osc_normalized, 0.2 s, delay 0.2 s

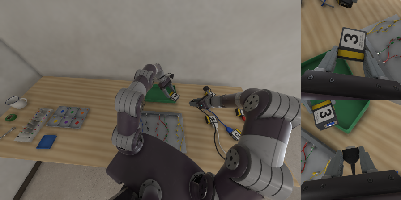R 519 -20 950, 22 59 -78, 94 -35 0, 39. L 516 156 943, -12 -69 -71, -98 17 -1, 60. Base. Camera 5 38 1560, 50 30 -82, 51 -86 0

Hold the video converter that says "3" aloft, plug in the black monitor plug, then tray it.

[-0.008, 0.136, -0.019, -0.009, 0.008, 0.092, 0.99, 0.002, 0.002, -0.002, 0.000, 0.000, 0.000, -0.05, 0.000, 0.000, 0.000]
